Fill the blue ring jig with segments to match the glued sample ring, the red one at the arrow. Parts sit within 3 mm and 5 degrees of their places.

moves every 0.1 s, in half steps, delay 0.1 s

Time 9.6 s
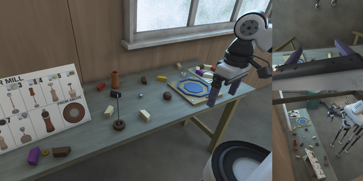C535 R571583357500600500417500444110e633565305

hold
B501498500
B505494500
B509487500
B514480500
B518474500
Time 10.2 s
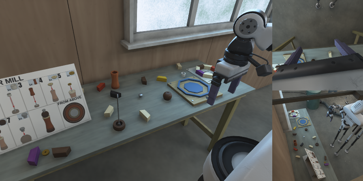C535 R573583361500600500417500444110e634565308

B522470500
B525466500
B527462499
B528459499
B529458500
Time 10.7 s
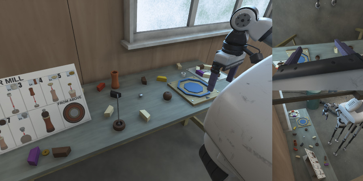C535 R580583382500600500417500444110e641565327

B530458500
B530459500
B528461500
B526464500
B523467499
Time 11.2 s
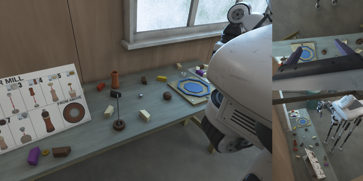C535 R590583407499600500417499444110e650565353

B520472499
B516477500
B512484500
B507490500
hold
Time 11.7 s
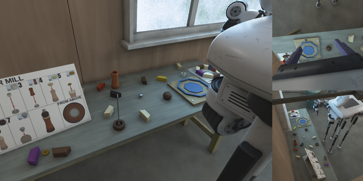C535 R595583421499600500417499444110e656565369

hold
hold
hold
hold
R474504497499504506484e497484494
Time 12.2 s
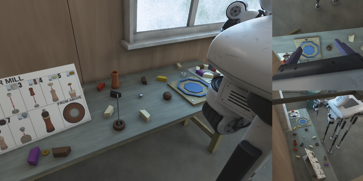C535 R595583422500600500417500444110e656565369

R446510493498508514500e491470489
R418518491497512520500e492474499
R403522489497514524500e492488517
R391524487497516526500e493506539
R389524485497518526500e492512545
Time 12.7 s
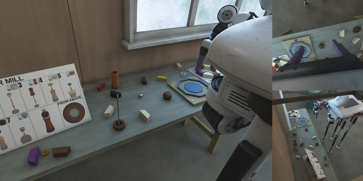C535 R577587419485599498413486452094e655560370

R389526485497518522500e486500547
R389528483495516520500e480486544
R391530481496516518500e474492555
R394530480496518514500e469492564
R394528476494516511500e459500581
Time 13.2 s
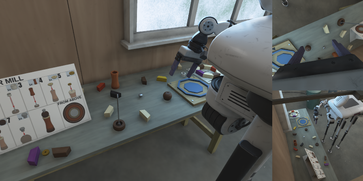C535 R548595415468595498411470467094e650558383

R393528472493514509500e449508594
R394526466493512509500e439504593
R396522460493510507500e430498589
R399516454491506505500e417500592
R402514449489504505500e407510593
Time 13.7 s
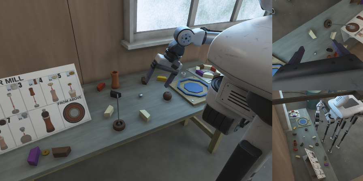C535 R521601406462593496410462480094e635557405

R403510443488500502500e398502583
R403508439486498502500e386510580
R405510439484496500500e382506567
R407514441484494498500e377516560
R407516441484494496500e370522551
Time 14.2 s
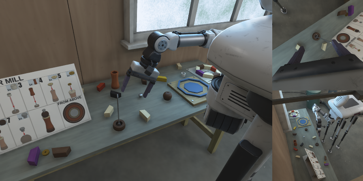C535 R496604391463591484410460484094e607559427

R407520443483496494500
R406526447483496492500
R408530451483496490500
R407534455483496488500e372512503
R409538460486496486500e377516496
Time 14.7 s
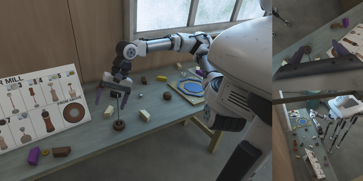C535 R472611376471590468407466486094e572562435

R410540462488498484500e379522488
R410544466488498482500e378530480
R409546468490498483500e383532472
R411548468492498481500e388536465
R413552468494500481500e389536455
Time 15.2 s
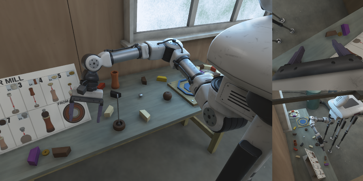C535 R448622367487590458403480486094e540569431

R415554471494500481500e394538448
R419556473496500481500e395536438
R425556474498500482500
R442552478502500486500
R464544485501500490500
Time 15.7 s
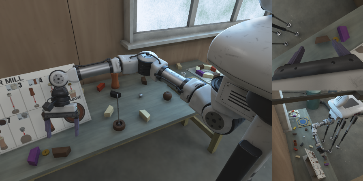C535 R427636359504589454401497486094e512579416

R483524494
R494508499
hold
hold
R498518500
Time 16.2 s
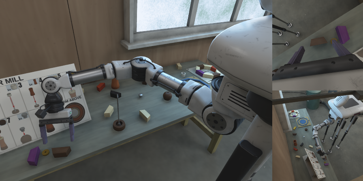C535 R424640357507589455401500486094e506583410

R498534500
R500544498
R501542494
R501534492e498508498
R501524494e498504498
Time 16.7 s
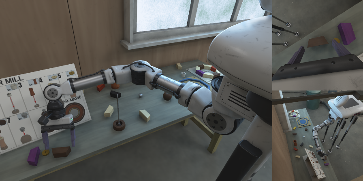C535 R424649357506589455401500486094e505587410

R500512498
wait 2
R500500500500500500460
R500500500500500500460
R500500500500500500460
hold
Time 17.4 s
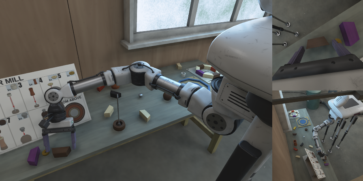C535 R424652356506589455401500486094e505588410

hold
R500500500500500500460
R500500500500500500490
R500500500500500500490
R500500500500500500490
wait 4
R501476508502500502500
R505450521501498506500
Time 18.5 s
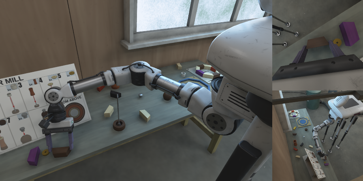C535 R424652356506589455401500486073e505588410

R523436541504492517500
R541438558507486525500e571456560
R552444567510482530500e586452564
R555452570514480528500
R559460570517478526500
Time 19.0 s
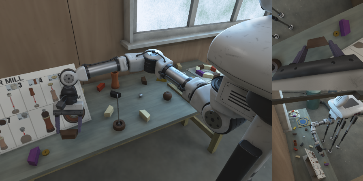C535 R433636370492592461405482475073e519578421

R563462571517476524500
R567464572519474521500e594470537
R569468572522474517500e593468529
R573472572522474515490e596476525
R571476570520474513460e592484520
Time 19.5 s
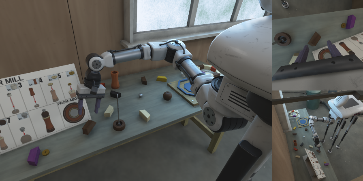C535 R450627388480595475419469451063e544570433

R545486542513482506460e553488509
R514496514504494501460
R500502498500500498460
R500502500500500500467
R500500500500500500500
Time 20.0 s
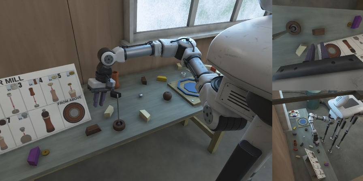C535 R458624396478595480426470440012e556568436

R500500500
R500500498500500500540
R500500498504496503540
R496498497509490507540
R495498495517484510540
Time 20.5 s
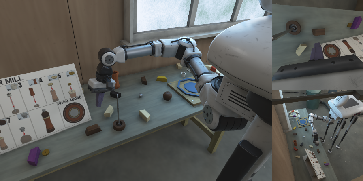C535 R458624396477595481427470438005e556568436

R495500493523478511540
R495500491527476510500
R493500491527476506500
R493502491528476502500
R493504491528476500500
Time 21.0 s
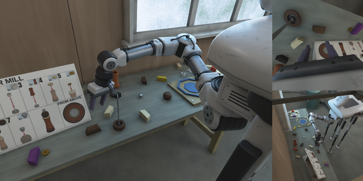C535 R456624394472596497444481420052e555564434

R493504491527476496500e467498492
R493504491527474494500e463504491
R493504491526474489500e459506490
R495504491524476485500e451510487
R493506491522476483500e451506485
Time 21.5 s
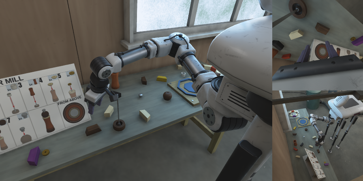C535 R455626391476596514464505407052e546563431

R493508491519474480500
R493506491517474478500
R495506491513476476500
R493506491512476473500
R493506491508474473500
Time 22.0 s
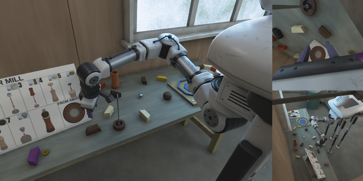C535 R453627389490596525489524404052e533562426

R493506491503474474500
R495508493499474474500
R493510491496474473500
R493510491494474473500e468510482
R493512491489474474500e472512484
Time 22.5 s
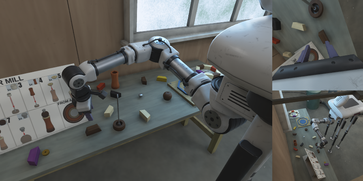C535 R451630387507597525520523405052e523564421

R495512491487474478500e476508485
R495518491485476480500e481512489
R495522493482476481500e483520494
R497530496483480488500
R500538498489486492500
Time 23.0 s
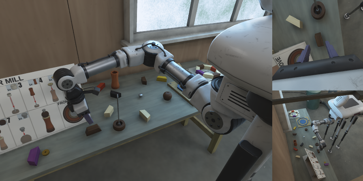C535 R450634385521597515544505410052e517568417

R502528500494492497500
hold
R500500500500500500500
hold
R500502500
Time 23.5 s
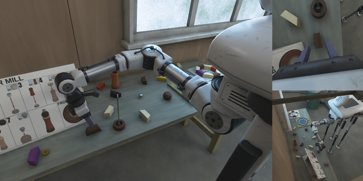C535 R450639385522597513549500413052e516572418

R502512500
R504526503
R505538505
R505542505e499518504
R504538503e498514502
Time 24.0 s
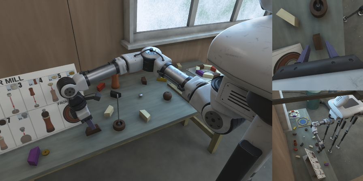C535 R451645385523597513548500412052e516575419

R504530501e500510502
R502520500
R502512502
R500508502
hold
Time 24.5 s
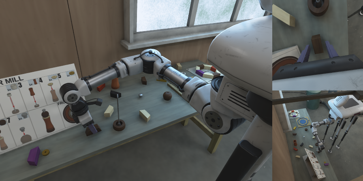C535 R451651386523597513548500412052e516578419

R500500500
R500498500500500500460
R500500500500500500460
R500500500500500500460
hold
R500500500500500500460
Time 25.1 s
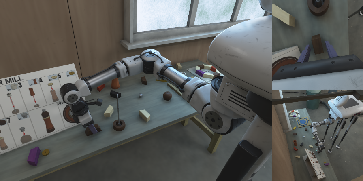C535 R451651386522597513548500412044e516578419

R500500500500500500470
hold
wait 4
R504476503500502498500
R509452507499504496500
R529446522499512490500
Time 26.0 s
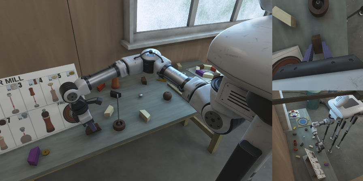C535 R452648386523596513548500412029e516577419

R549458539498520484500e530474516
R562472551495526477500
R568482553491530477500
R570490554487530476500e547484524
R568494553485528478500e549480523
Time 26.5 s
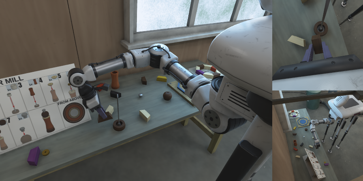C535 R466639397541591501527489404029e525573425

R566494553482528481500e553498527
R564498551478530485500e557510530
R562500551475530489500e561500526
R560500548475528493500e562494522
R558500546474528495500e566506523
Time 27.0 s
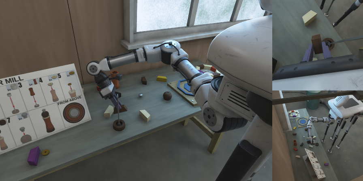C535 R483638411550582472499468405029e540572432

R556502546474528499500e569524525
R555502544473528503500e575530524
R555500542473528504500e574528520
R553502541473528506500e577528514
R551502541475528509500e577528510
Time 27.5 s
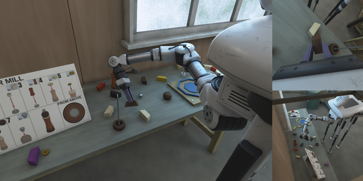C535 R497638423538572441477446419029e559576438

R551504539478528513500e584532507
R549504539480528515500e582532503
R550506537480528517500e581534499
R548508537481528520500e584544493
R546510536483528520500
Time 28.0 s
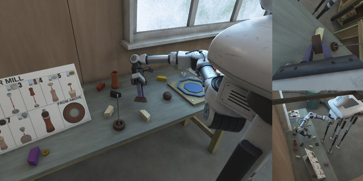C535 R511639433510561421467428439029e580584439

R546512536485528520500
R544514536489528523500
R542520532491528523500
R533528525493522519500
R522532517494514511500e530526486
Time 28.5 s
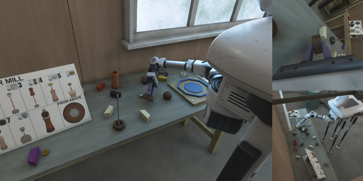C535 R522643442478551417469415457029e601597435

R511522510497508506500
hold
hold
hold
hold
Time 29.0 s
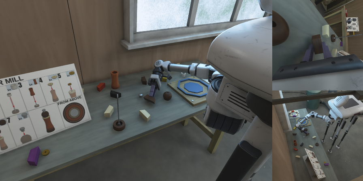C535 R524647444472548417471413460029e605600433

R500504500
R500510500
R500512500
R500510500
R500510500
R500510500
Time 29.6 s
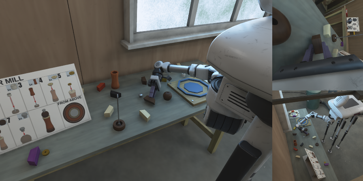C535 R524649444472548417471413460029e605602433

R500510500
R500500500
hold
hold
hold
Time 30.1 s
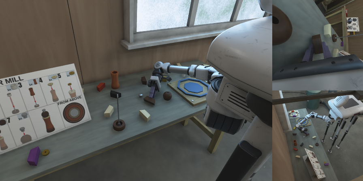C535 R524650444472548417471413460029e605602433

hold
hold
R500500500500500500510
R500500500500500500508
hold
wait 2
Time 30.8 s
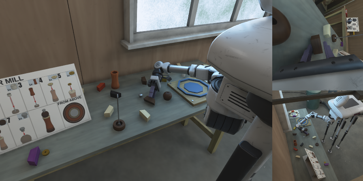C535 R524649444472548417471413460038e605602433

R500502500
R498498498
R502498502
R505498509
R510498513
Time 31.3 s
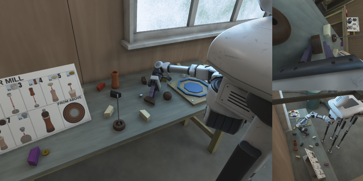C535 R524649444472548417471413460037e605602433

R512498518
R515496522
R517490522
R517480522
R514470518e500478502
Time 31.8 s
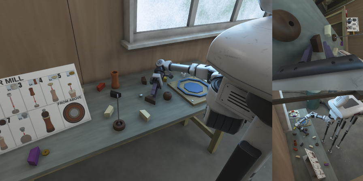C535 R528647450472548417471413460037e604602434

R505464507
R500466500
hold
R500494500
hold
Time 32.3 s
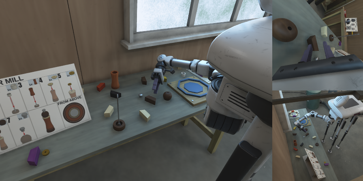C535 R529641451472548417471413459037e604598434

hold
R498498498505504505513
R498496498511508510500
R501492496518514515500
R501492496522516517500e561494470
R499490496524518519500e565490464
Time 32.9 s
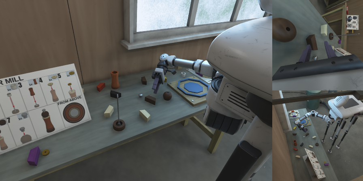C535 R529639450464552423474415455050e611597431

R499492496528518518500
R499492496528518514500
R499490496531516512500
R499494496531516510500
R499494496531516508500e552484457
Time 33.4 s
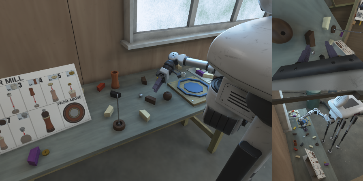C535 R528637449446563444477425438050e627595422

R499494494532516504500
R499494494532516500500
R499494496533516498500
R499494496533516494500
R499494494534514490500
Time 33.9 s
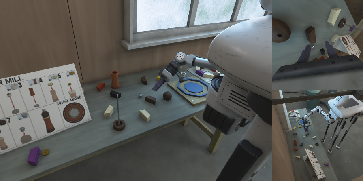C535 R528636448437573473468445423050e638590412

R499494494532514488500e509428477
R499494494530512484500
R499494494529512482500
R497494494525512479500
R497498492522512475500e465420505
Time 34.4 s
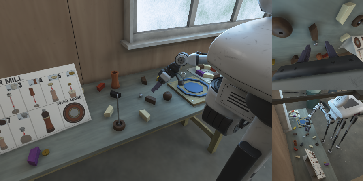C535 R527634446446584504453474416050e639571406

R497504492518512470500e457446520
R497510494514510472500e458470529
R494522497507508479500e467504536
R494532501502504486500e479530536
R496524501e489528523
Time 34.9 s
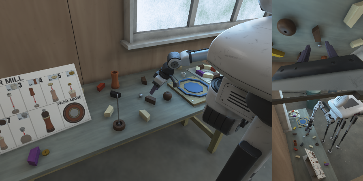C535 R527637444468592521442498418050e630559411

R500510502500500498500e495510507
Re500500500
R500500500
R500502500
R498518500
